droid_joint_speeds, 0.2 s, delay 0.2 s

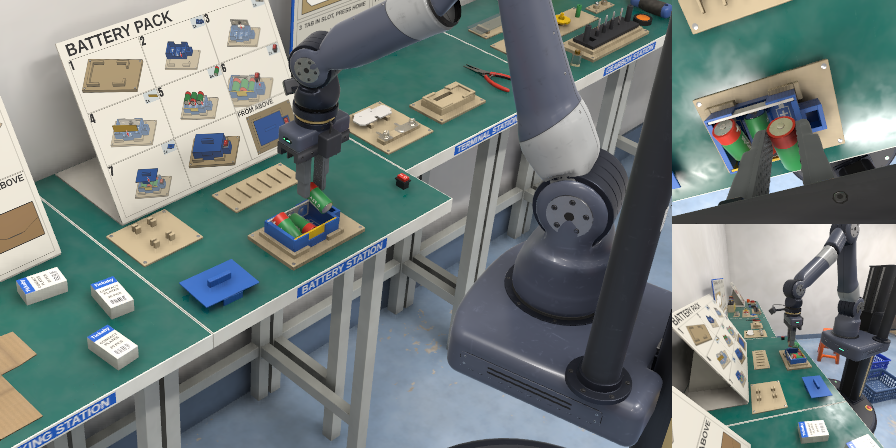R joints -6 32 95 0 53 20, 474 46 83, 0 0 -100, -23 -97 0, 24. Torso joints 455. Camera -287 1306 1081, 40 -70 -59, -85 -53 6

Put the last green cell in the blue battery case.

[-0.01, 0.04, -0.01, 0.00, -0.03, 0.01, 0.91, 0.000]
